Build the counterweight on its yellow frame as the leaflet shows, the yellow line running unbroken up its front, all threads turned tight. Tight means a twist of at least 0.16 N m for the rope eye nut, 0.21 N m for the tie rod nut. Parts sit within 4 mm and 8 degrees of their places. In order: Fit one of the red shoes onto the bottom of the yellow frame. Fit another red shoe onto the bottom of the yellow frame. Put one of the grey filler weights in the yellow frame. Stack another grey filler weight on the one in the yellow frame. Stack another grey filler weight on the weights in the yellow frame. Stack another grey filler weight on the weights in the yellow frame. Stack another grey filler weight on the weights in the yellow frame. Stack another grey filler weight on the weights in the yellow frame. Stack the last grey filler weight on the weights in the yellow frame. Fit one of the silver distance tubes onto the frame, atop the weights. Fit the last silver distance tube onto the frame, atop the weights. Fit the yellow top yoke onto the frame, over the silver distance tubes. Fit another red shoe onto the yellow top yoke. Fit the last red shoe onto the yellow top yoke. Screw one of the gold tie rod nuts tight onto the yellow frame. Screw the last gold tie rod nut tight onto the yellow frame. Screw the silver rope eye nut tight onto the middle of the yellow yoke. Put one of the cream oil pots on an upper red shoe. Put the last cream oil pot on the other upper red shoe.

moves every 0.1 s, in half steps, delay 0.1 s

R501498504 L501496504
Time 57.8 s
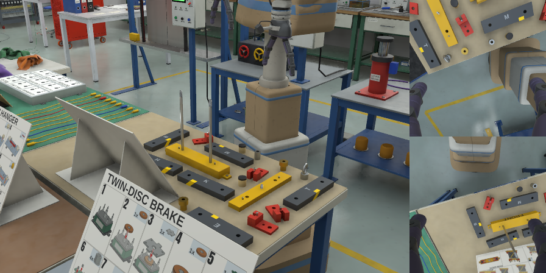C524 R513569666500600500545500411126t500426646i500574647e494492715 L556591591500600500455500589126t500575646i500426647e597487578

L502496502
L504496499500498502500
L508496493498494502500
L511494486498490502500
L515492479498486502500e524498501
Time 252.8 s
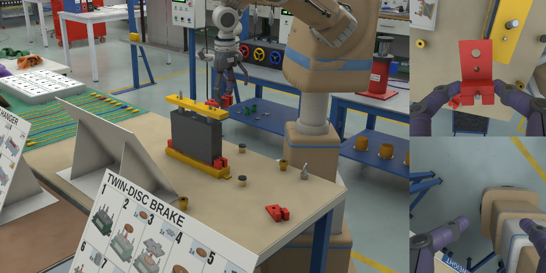C524 R527642718500600500600500495064t500481646i500562647e552545756 L512606562500600500553500585033t500525645i500475646e540519517

L488486557500534500500
L495502534500518500500
L499512514
L502510502
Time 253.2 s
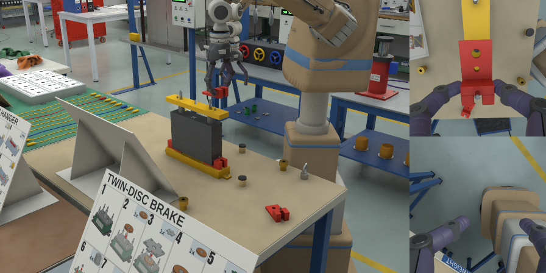C524 R527642718500600500600500495064t500481646i500562647e553545756 L509605573501600499571500571033t500525645i500475646e534517528

hold
hold
hold
hold
hold
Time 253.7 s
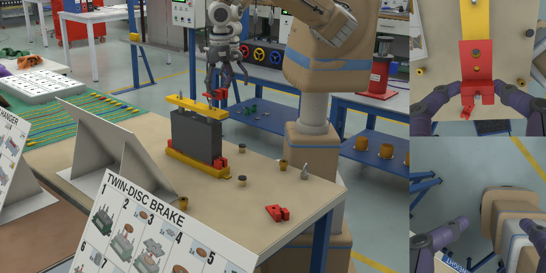C524 R527642718500600500600500495064t500481646i500562647e553545756 L509605573500600500570500571033t500525645i500475646e534517528

L503498495
hold
hold
L502498498
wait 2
L504504499500498500500
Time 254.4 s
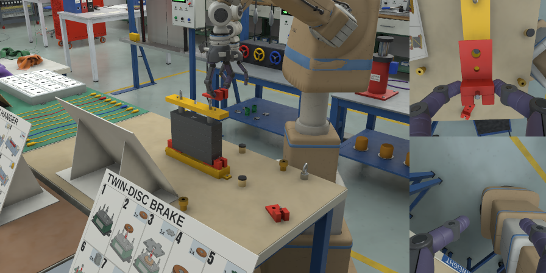C524 R527642718500600500600500495064t500481646i500562647e553545756 L509606573500600500570500571033t500525645i500475646e534517528

L506510499500496500500
L506514499
L504514499
L502514498
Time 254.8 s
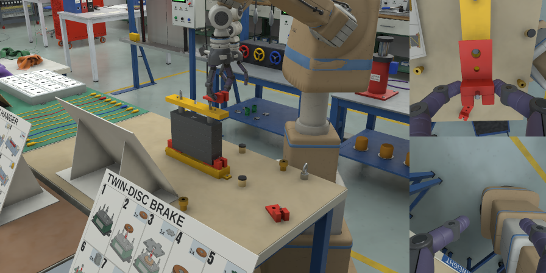C524 R527642718500600500600500495064t500481646i500562647e553545756 L510609573500600500569500572033t500525645i500475646e533519528

L502514498
hold
L502502498
hold
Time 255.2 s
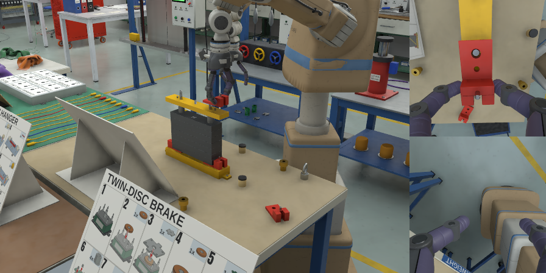C524 R527642718500600500600500495064t500481646i500562647e553545756 L509611573500600500569500572033t500525645i500475646e532520528

hold
L504508499503500503500
L504520499
L504522499
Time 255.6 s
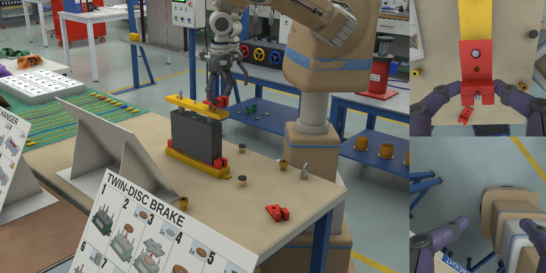C524 R527642718500600500600500495064t500481646i500562647e553545756 L510613573499600501569500572033t500525645i500475646e532522527

L502518498
L502514498
L502510498
L502504498
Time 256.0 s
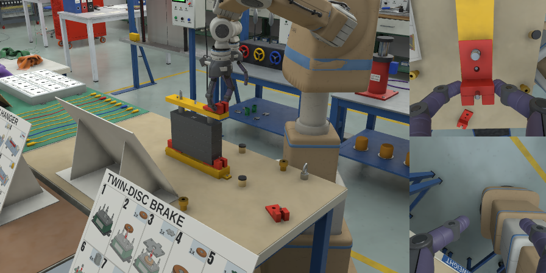C524 R527642718500600500600500495064t500481646i500562647e553545756 L510617573499600501569500572033t500525645i500475646e531524527

L502500498
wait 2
Lt500485495i500523492
Lt500501500i500501500
Lt500502500i500498500
Lt500504500i500496500
Lt500508500i500492500
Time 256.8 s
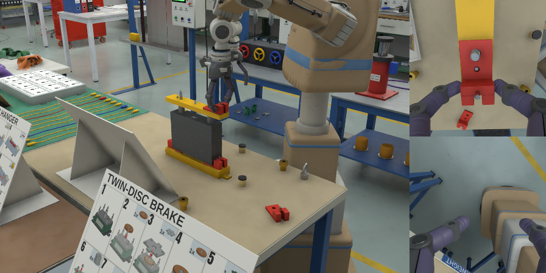C524 R527642718500600500600500495064t500481646i500562647e553545756 L510617573499600501569500572038t500527645i500473646e530524527

Lt500509500i500491500
Lt500506501i500494501
hold
hold
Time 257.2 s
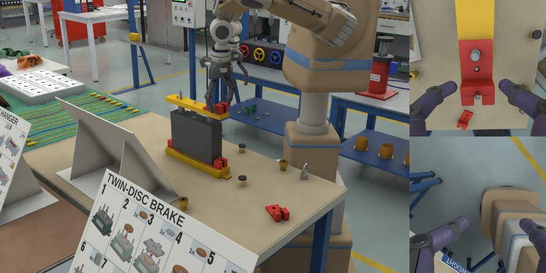C524 R527642718500600500600500495064t500481646i500562647e553545756 L510617573499600501569500572055t500536646i500464647e530524527

hold
L502486498
L502462498
L507446495500496500500e519466498
L513442486498488500500
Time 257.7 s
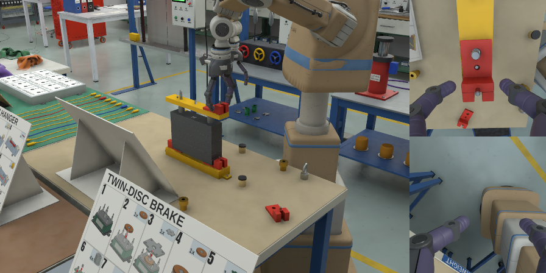C524 R527642718500600500600500495064t500481646i500562647e553545756 L510612573499600501569500572055t500536646i500464647e533520526

L524458473498474500500
L536488455497460497500
L546516440495446497500
L546540436494436499500
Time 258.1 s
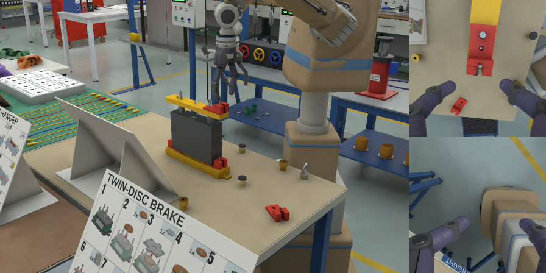C524 R527642718500600500600500495064t500481646i500562647e552545756 L515607566500600499551501586055t500536646i500464647e538519519

L546552438492428500500
L541554443492426500500e506534471
L536552448492424500500e505530475
L533550452491426502500e505532478
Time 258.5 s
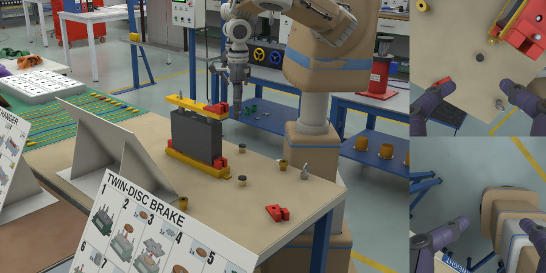C524 R527642718500600500600500495064t500481646i500562647e552545756 L524618553502600494501506600055t500536646i500464647e541526511

L533550452491428504500e505536477
L533550452490426506500e505538478
L531548451490426506500e506534481
L531548453490426506500
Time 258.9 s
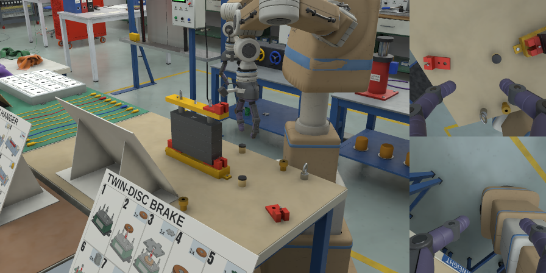C524 R527642718500600500600500495064t500481646i500562647e552545756 L530629543503599489449511585055t500536646i500464647e542534506

L531548451488426508500
L531546449488428510500
L534548446490428510500
L535548444489428512500
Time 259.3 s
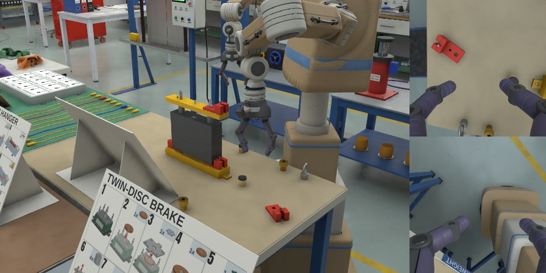C524 R527642718500600500600500495064t500481646i500562647e553545756 L537640532505599484412512546055t500536646i500464647e546543500

L538550439489428512500
L541550433489428514500e551552462
L543548432489434512500e564550461
L541542435490448510500e566544469
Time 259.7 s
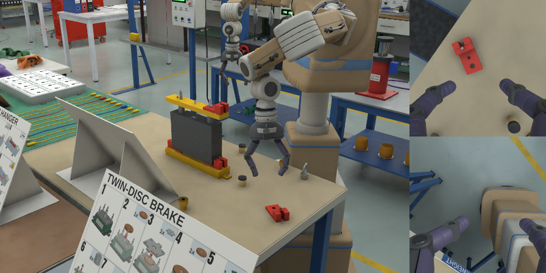C524 R527642718500600500600500495064t500481646i500562647e553545756 L545651518507598479400505494055t500536646i500464647e558553492

L531536449492466509500e554534477
L519528467495484505500e533524489
L509518486
hold
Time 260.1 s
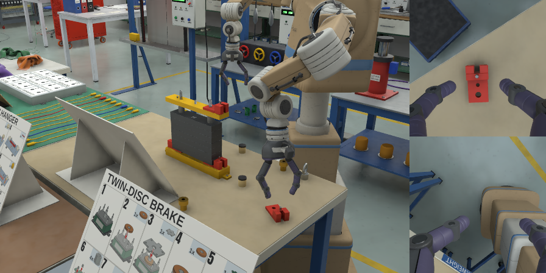C524 R527642718500600500600500495064t500481646i500562647e552545756 L550659509507597476404500472055t500536646i500464647e566558489

hold
hold
hold
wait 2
L501498504
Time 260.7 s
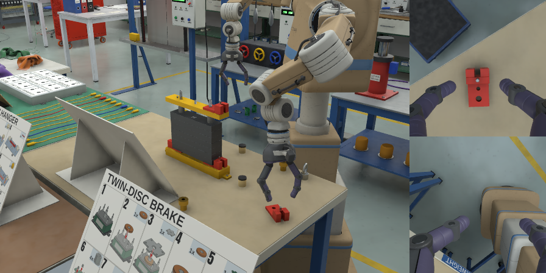C524 R527642718500600500600500495064t500481646i500562647e552545756 L550659509507597476404500473055t500536646i500464647e566558489

hold
hold
hold
L504520501
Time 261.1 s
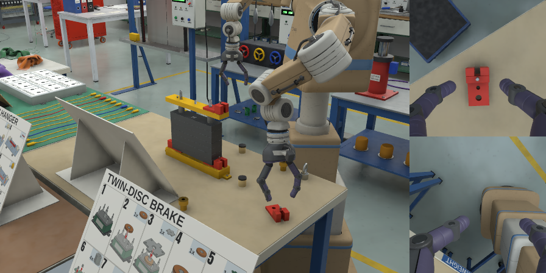C524 R527642718500600500600500495064t500481646i500562647e552545756 L550659509507597476404500473055t500536646i500464647e566558489

L504544501502498500500e488522508
L502550500e490530508
L500542500e492526507
L502532500
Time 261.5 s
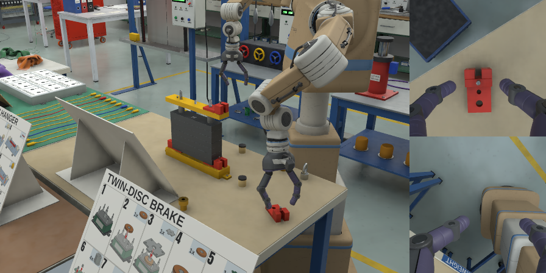C524 R527642718500600500600500495064t500481646i500562647e552545756 L550668509507597477404501472055t500536646i500464647e563563491

L502524500
L502512500
hold
hold
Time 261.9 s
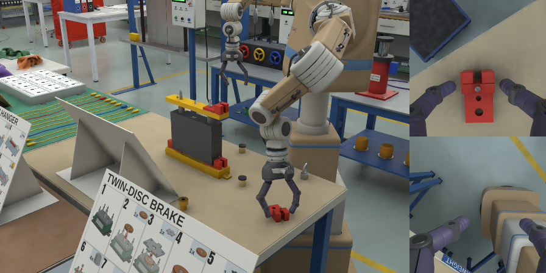C524 R527642718500600500600500495064t500481646i500562647e552545756 L550673509507597477404500472055t500536646i500464647e562565491

Lt500495500i500506500
hold
Lt500495500
Lt500495500i500506500
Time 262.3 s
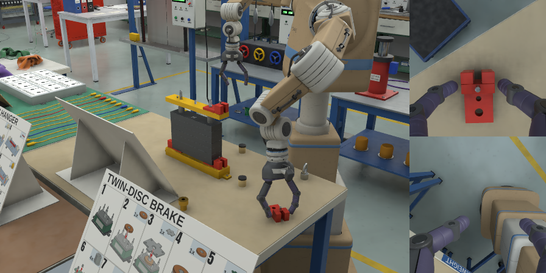C524 R527642718500600500600500495064t500481646i500562647e552545756 L550673509507597477404500472047t500532646i500469647e563565491

Lt500495500i500506500
Lt500495500i500506500
Lt500495500i500506500
Lt500494498i500510497
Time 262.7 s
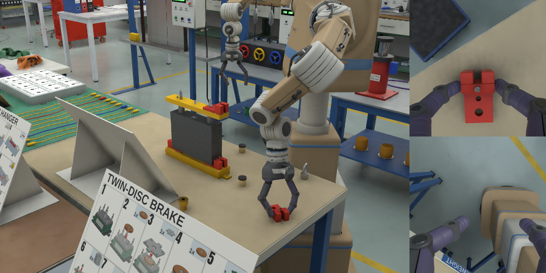C524 R527642718500600500600500495064t500481646i500562647e552545756 L550672509507597477404500472037t500527647i500474648e563565491

Lt500482494i500527490
Lt500472488i500540480
Lt500470486i500542477
Lt500469486i500543476
Lt500470487i500543477
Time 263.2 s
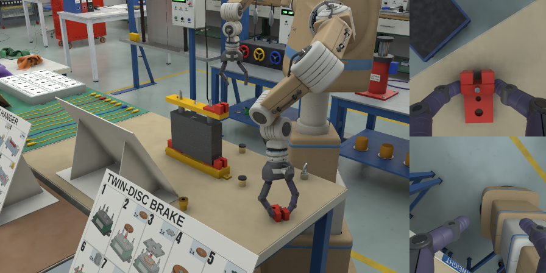C524 R527642718500600500600500495064t500481646i500562647e552545756 L550673509507597477404500472033t500525645i500475647e563565491

hold
hold
L502478502
L500456502
L492440509500504500500
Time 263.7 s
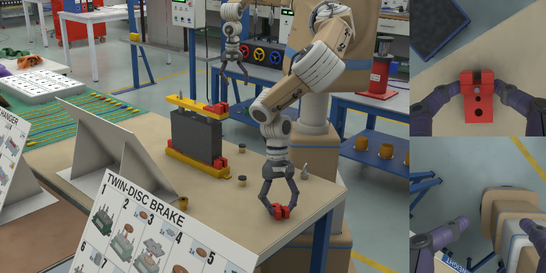C524 R527642718500600500600500495064t500481646i500562647e552545756 L550668509507597477404500472033t500525645i500475647e564563490

L482434519500510498500
L464424533505522497500
L449414548507536495500e460470514
L441408557510548494500e442448520
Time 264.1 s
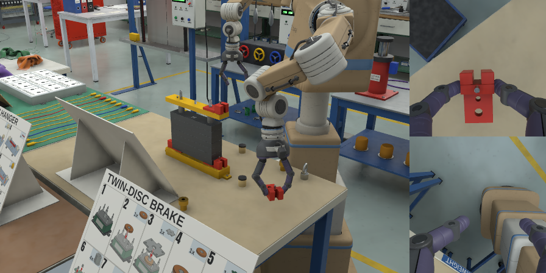C524 R527642718500600500600500495064t500481646i500562647e552545756 L543653516505598480401502487033t500525645i500475647e561558491

L438408560510554494500e440432530
L438412560510558494500e443426535
L439414563510562494500e448426540
L439416565511566496500e458428544
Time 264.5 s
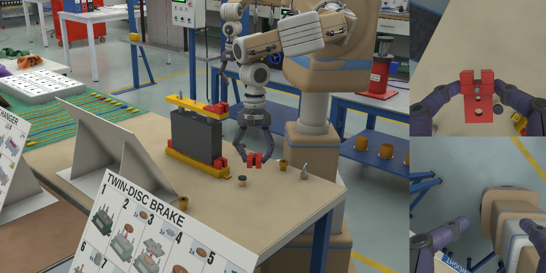C524 R527642718500600500600500495064t500481646i500562647e552545756 L529635528501599485405506529033t500525645i500475647e550543497

L437418566511570498500e466430542
L438424569511570498500e470432545
L438424570510572500500e473436549
L440430571508572502500e476446546
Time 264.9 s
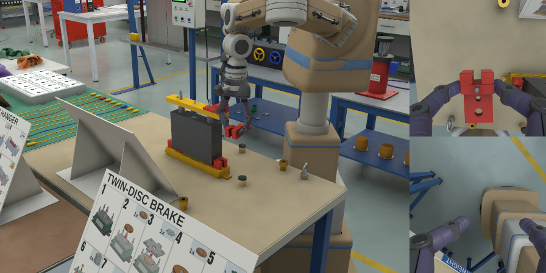C524 R527642718500600500600500495064t500481646i500562647e552545756 L515619543497600493432503573033t500525645i500475647e544528507

L441434573507572504500
L440438577507572506500
L438442581507572508500
L439448585507570508500
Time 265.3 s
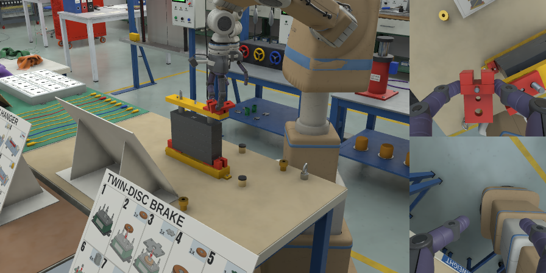C524 R527642718500600500600500495064t500481646i500562647e552545756 L504607558493600500473498596033t500525645i500475647e540522515

L438456589506570510500
L439464593504568511500
L438470599503568513500
L439482601501562513500
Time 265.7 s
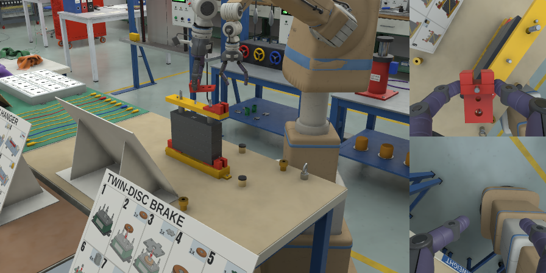C524 R527642718500600500600500495064t500481646i500562647e552545756 L488598580488599509529495596033t500525645i500475647e532516533

L439494603501558513500
L443506602501552513500
L446514597501544513500
L456522583502532511500
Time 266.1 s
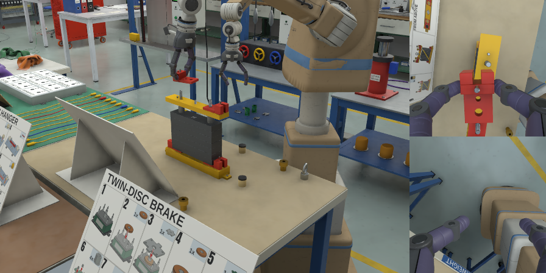C524 R527642718500600500600500495064t500481646i500562647e552545756 L475599602485598514563498578033t500525645i500475647e526518554

L466528562500522508500
L483528533501510506500
L493526513
L500516500
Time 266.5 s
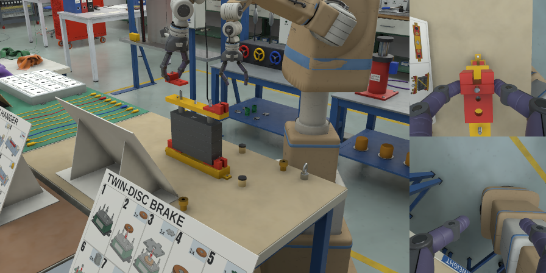C524 R527642718500600500600500495064t500481646i500562647e552545756 L470605612483597516571500571033t500525645i500475647e523523563

hold
hold
hold
hold
hold
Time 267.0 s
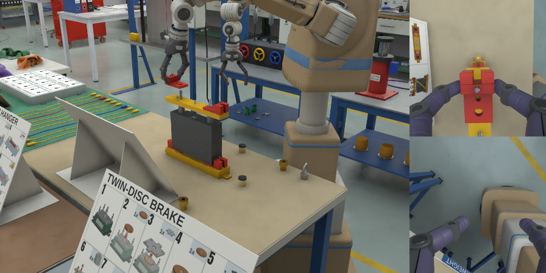C524 R527642718500600500600500495064t500481646i500562647e553545756 L470606612483597516570501571033t500525645i500475647e523524563

L504498493
hold
L503496495
hold
hold
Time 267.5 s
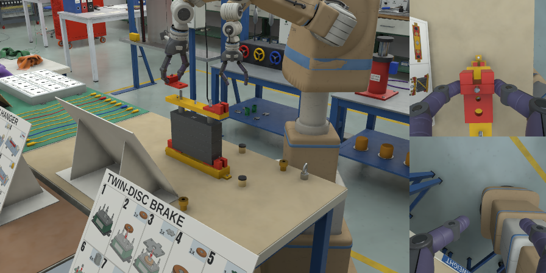C524 R527642718500600500600500495064t500481646i500562647e553545756 L470606611483597516570501571033t500525645i500475647e523524563

L504504499500502500500
L504510499500504500500
L504514499
L502514498
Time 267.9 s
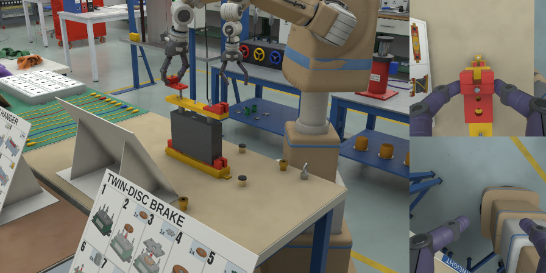C524 R527642718500600500600500495064t500481646i500562647e553545756 L470608611483597516571501570033t500525645i500475647e523525563

L503514497
L505512497
L505506497
hold
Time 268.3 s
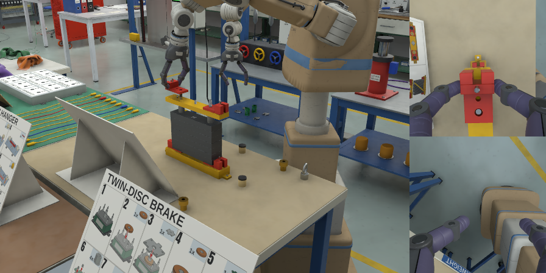C524 R527642718500600500600500495064t500481646i500562647e553545756 L470611611483597516571501570033t500525645i500475647e522527563

L503498497
hold
L503500497
L502510498498502500500
L502520498497502497500
L502520498
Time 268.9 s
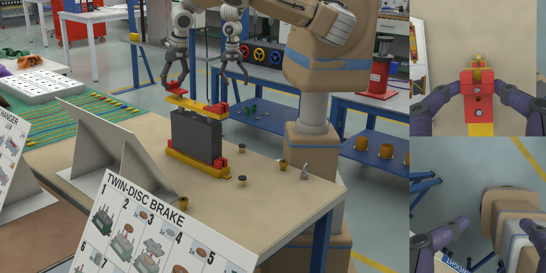C524 R527642718500600500600500495064t500481646i500562647e553545756 L470613611484597515572501569033t500525645i500475647e521528564

L503516497
L503514497
L505510497
L504506499
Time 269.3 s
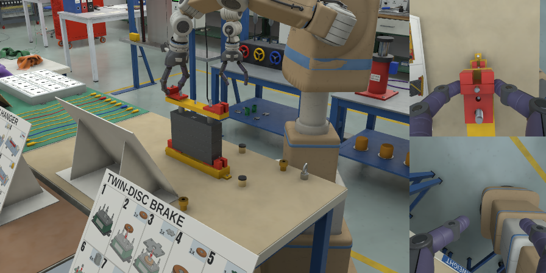C524 R527642718500600500600500495064t500481646i500562647e553545756 L470617611485598515572501569033t500525645i500475647e521530564

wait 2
Lt500485495i500524491
L503500497t500501500i500501500
Lt500502500i500498500
Lt500504500i500496500
Lt500507500i500493500
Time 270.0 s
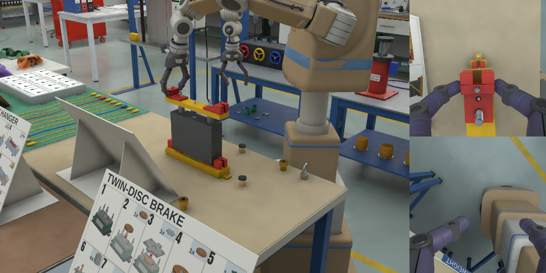C524 R527642718500600500600500495064t500481646i500562647e553545756 L470617611485598515572501569038t500527646i500473647e521530564

Lt500507500i500493499
Lt500504501i500496500
hold
hold
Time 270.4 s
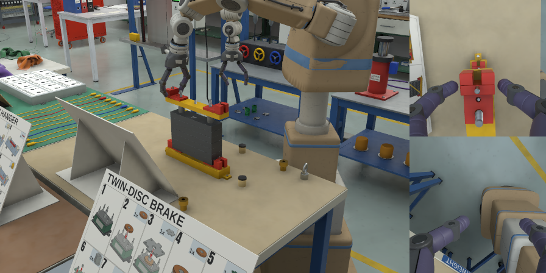C524 R527642718500600500600500495064t500481646i500562647e553545756 L470617611485598515572501569051t500534646i500466647e521530564

hold
L502486498
L504464499
L506446493500492498500
L504440480503478497500
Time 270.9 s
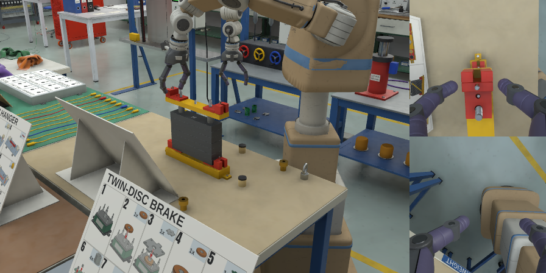C524 R527642718500600500600500495064t500481646i500562647e553545756 L470611611485598515571501571051t500534646i500466647e522527564

L506450464506460493500
L508468444508442490500
L510486435509430488500
L510498435509426488500
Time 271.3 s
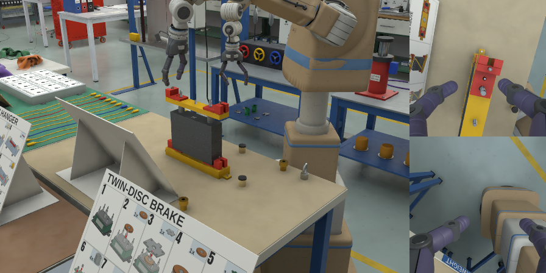C524 R527642718500600500600500495064t500481646i500562647e552545756 L471604601485598514538492592051t500534646i500466647e523524555

L511504441507426487500
L510508445507424487500
L509510449507426487500
L509512449509426488500
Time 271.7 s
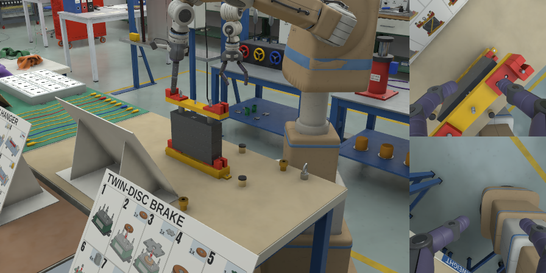C524 R527642718500600500600500495064t500481646i500562647e553545756 L473606590487598512483486598051t500534646i500466647e523527546

L511512451508426490500
L510512453506426489500e504508474
L508512455506426489500e505504478
L507512457506424489500e504504480
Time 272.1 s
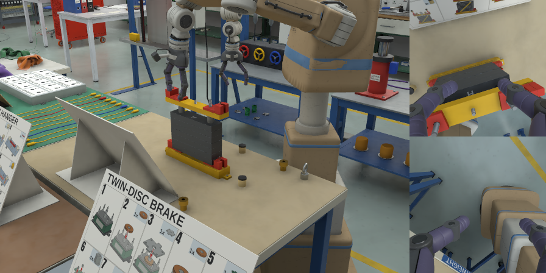C524 R527642718500600500600500495064t500481646i500562647e553545756 L474609580488599511435484574051t500534646i500466647e524529539

L509512457506424491500e504506480
L509512459506426491500e504508480
L509512459506426491500
L506512460506426491500e501512484
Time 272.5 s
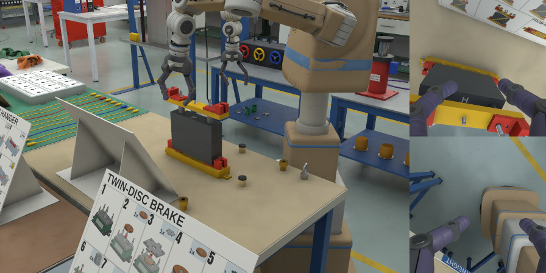C524 R527642718500600500600500495064t500481646i500562647e553545756 L475612572490599510405487528051t500534646i500466647e525531533

L507514459504424491500e503510484
L508514461504426491500e501514486
L508514461504422491500e503512484
L508514463506422493500e503510486
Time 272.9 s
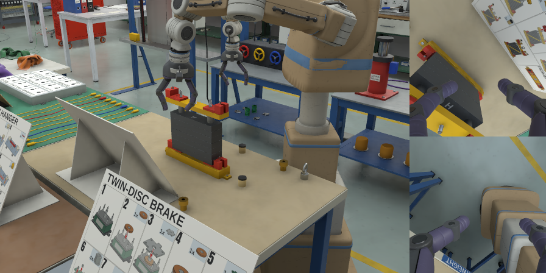C524 R527642718500600500600500495064t500481646i500562647e553545756 L476616563492599508404494472051t500534646i500466647e526533528

L508514463504426493500e503512486
L508516461504426493500e501518488
L506516462504426493500e503512488
L508516463503424495500e504506489
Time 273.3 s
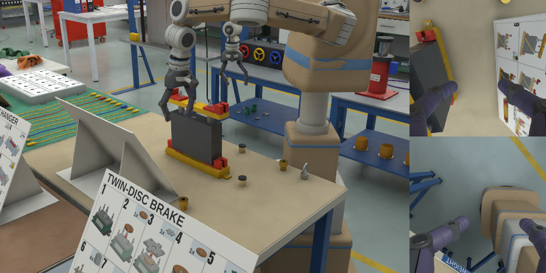C524 R527642718500600500600500495064t500481646i500562647e553545756 L477619555493600506432500426051t500534646i500466647e527536524

L508514463503424495500
L508516463503426495500
L506518462504424493500
L506518462501424494500e501510494
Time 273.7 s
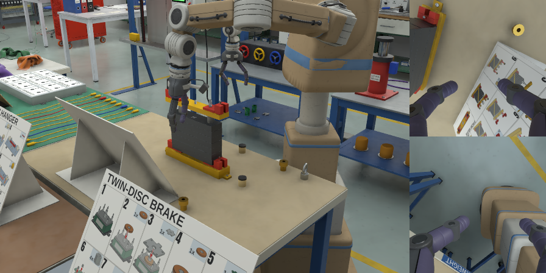C524 R527642718500600500600500495064t500481646i500562647e553545756 L478623548495600505482504402051t500534646i500466647e529539521

L508520463501424494500e501510494
L508520463501424494500e502516492
L508522463501426496500
L508522461501426496500
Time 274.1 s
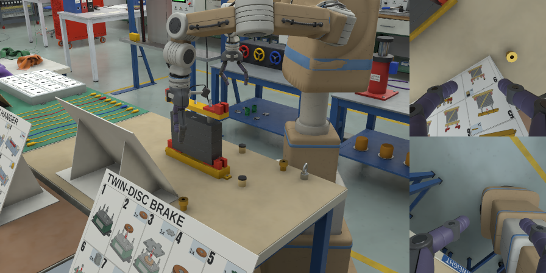C524 R527642718500600500600500495064t500481646i500562647e553545756 L479628540496600503536505407051t500534646i500466647e530542518

L508524461501424496500
L506526462501424496500
L508528463501424496500
L508532461498424498500
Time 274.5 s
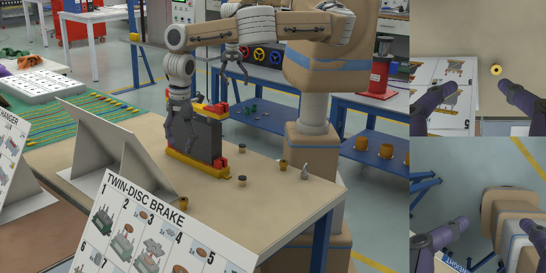C524 R527642718500600500600500495064t500481646i500562647e553545756 L480633532498600503576503435051t500534646i500466647e530546516

L508536463498426498500e498518498
L508540463498424498500e497520503
L506546464498424498500e492528507
L507554469498426498500
